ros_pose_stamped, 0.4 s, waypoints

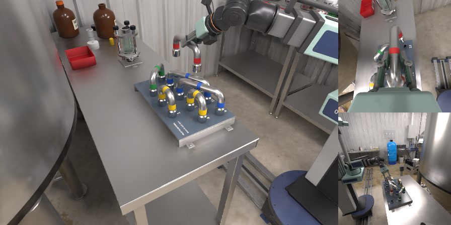R 468 -505 223, 21 -73 -65, -95 0 -31, 24. Base. Camera 909 164 556, -36 -68 -64, -87 48 -2
pose: {position: {x: 0.4678, y: -0.5050, z: 0.2226}, orientation: {x: 0.597, y: -0.684, z: 0.380, w: 0.177}}
gripper: {position: 0.0240}
base: {forward: 0.0000, left: 0.0000, turn_left: 0.000}

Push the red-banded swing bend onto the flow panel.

pose: {position: {x: 0.4638, y: -0.5068, z: 0.1526}, orientation: {x: 0.596, y: -0.685, z: 0.379, w: 0.178}}
gripper: {position: 0.0003}
base: {forward: 0.0000, left: 0.0005, turn_left: 0.000}
